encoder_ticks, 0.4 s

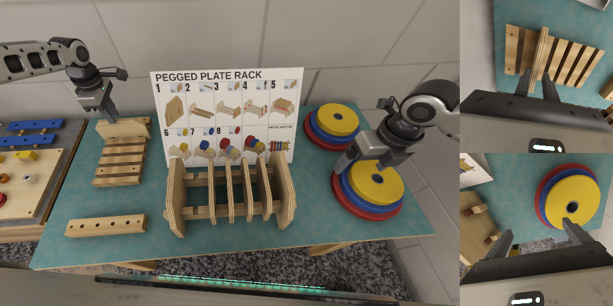R joints 53 66 -70 112 72 -83 36, 383 -301 158, 0 0 -100, 15 -99 0, 100. L joints 81 44 -108 52 101 -67 -75, 539 407 127, 0 0 -100, -99 -15 0, 25. Torso joints 472. Base. Head 4 56. Camera 111 5 593, 56 4 -83, 7 -100 0
2655,2798,1256,3319,2863,1107,2456,100,2971,2553,815,2637,3193,1286,1195,25,472,0,0,2048,2093,2686

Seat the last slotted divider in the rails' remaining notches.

2655,2798,1256,3319,2863,1107,2456,100,2942,2525,789,2594,3220,1330,1171,25,472,0,0,2048,2093,2685
